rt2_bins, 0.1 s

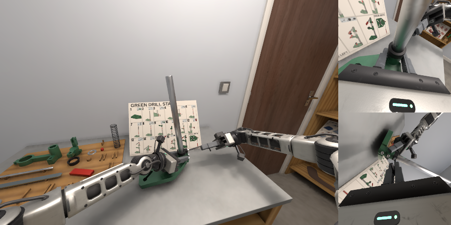R 438 -382 111, 27 95 -17, -58 30 76, 4. L 471 -286 73, 18 -93 -33, -97 -22 8, 37. Base. Head -27 21. Camera 124 -43 448, 83 -42 -35, -45 -89 0

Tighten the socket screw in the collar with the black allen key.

0 128 128 128 119 101 133 254 128 128 128 128 128 128 255 128 128 128 128 128
